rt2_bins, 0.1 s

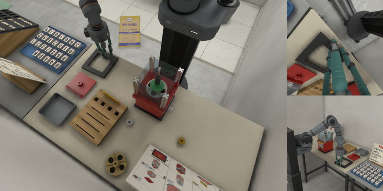R 339 -317 17, -1 0 -100, -100 -5 1, 38. Base. Camera 755 191 754, -35 -21 -91, -50 86 -1

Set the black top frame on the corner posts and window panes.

0 128 128 138 128 128 128 196 128 128 128
